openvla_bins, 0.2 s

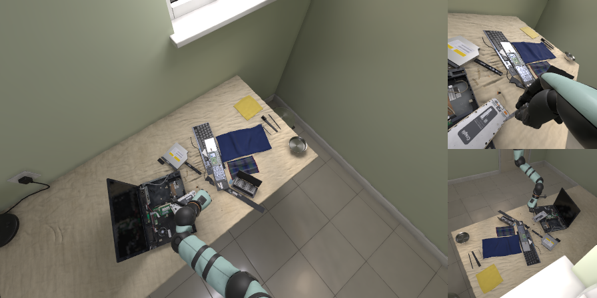R -128 253 884, -21 41 88, 61 -65 45, 0, tips 15 38 124, 21 54 125, 5 51 124, -12 43 55, -28 40 51. Base. Camera 1777, 0 -38 -93

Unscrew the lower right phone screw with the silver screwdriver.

128 129 129 128 127 126 0 128 130 127 128 127 128 128 128 128 128 128 128 128 128 128 128 128 128
